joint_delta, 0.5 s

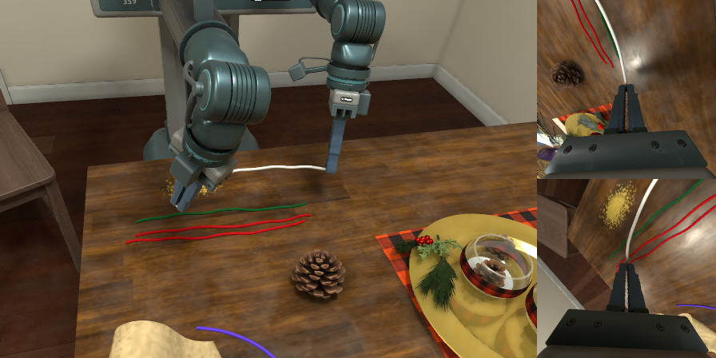R joints -5 206 216 -14 -108 52, 802 -159 87, -29 -25 -92, 69 61 -38, 4. L joints -4 99 138 5 -74 72, 751 108 79, 26 -10 -96, -90 34 -28, 3. Torso joints 579. Camera 1261 -184 542, -71 25 -66, 26 96 8

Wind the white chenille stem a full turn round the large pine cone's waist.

R463495495453549322496 L520492492544505382497
